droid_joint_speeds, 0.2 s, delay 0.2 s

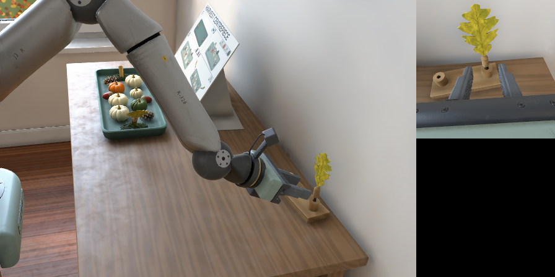R joints 93 44 -22 105 -40 -41 38, -138 -680 85, 1 -90 -44, -100 -1 -1, 39. Torso joints 390. Camera -767 -252 635, 81 -28 -52, -29 -96 6

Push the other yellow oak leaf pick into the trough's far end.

[0.00, 0.00, 0.00, 0.00, 0.00, 0.00, 0.00, 0.65, 0.000]
